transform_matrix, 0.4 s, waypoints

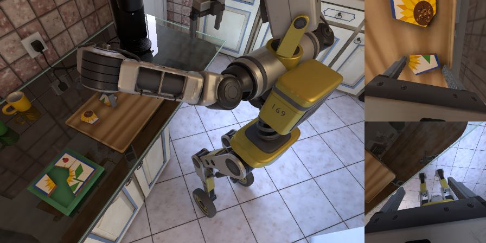R 340 31 1128, 0 0 -100, 0 -100 0, 110. L 436 445 926, 0 0 -100, 99 11 0, 92. Base. Camera -189 540 1551, 45 -36 -82, -59 -81 3
right matrix: 1.000 0.000 0.000 0.340 0.000 -1.000 0.001 0.031 0.000 -0.001 -1.000 1.128; gripper: 0.110
left matrix: -0.105 0.994 0.002 0.436 0.994 0.105 -0.003 0.445 -0.003 0.001 -1.000 0.926; gripper: 0.092
base: 0.000 0.000 0.000

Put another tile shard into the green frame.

right matrix: 1.000 0.000 0.000 0.340 0.000 -1.000 0.001 0.030 0.000 -0.001 -1.000 1.128
left matrix: -0.115 0.993 -0.002 0.436 0.993 0.115 0.000 0.445 0.001 -0.002 -1.000 0.928; gripper: 0.073
base: 0.000 -0.001 0.001
